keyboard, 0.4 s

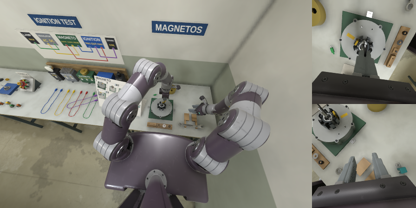R 293 754 388, -43 79 44, 73 1 69, 40. L 70 705 453, 1 100 1, -8 1 -100, 3. Base. Camera 1688, 0 87 50, 100 0 0

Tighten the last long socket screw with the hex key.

L> d1 f9 k1 q16 x3
